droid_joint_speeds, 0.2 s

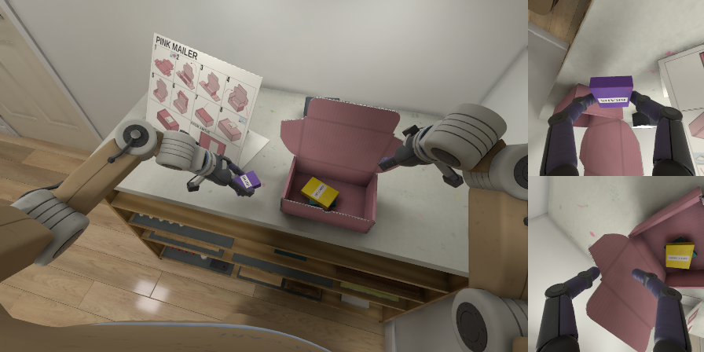R joints 34 -3 -9 96 -55 -93 -76, 543 -158 221, 62 2 -79, -60 65 -46, 47, tips 0 -32 146, 0 31 146. L joints 27 27 -24 87 -63 -37 -45, 472 186 75, 41 -42 -81, 72 69 0, 44, tips 0 26 146, 0 -34 146. Torso joints 591. Base. Head 16 53. Camera 88 22 652, 57 16 -80, 27 -96 0

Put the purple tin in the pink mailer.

[0.00, 0.00, 0.00, 0.00, 0.00, 0.00, 0.00, 0.63, 0.000, 0.000, 0.000, 0.000, 0.000, 0.000, 0.29, -0.41, -0.09, 0.23, -0.29, -0.66, 0.82, 0.77, 0.000, 0.000, 0.000, 0.000, 0.000, 0.000, 0.000, 0.000, 0.000, 0.00, 0.00, 0.00]
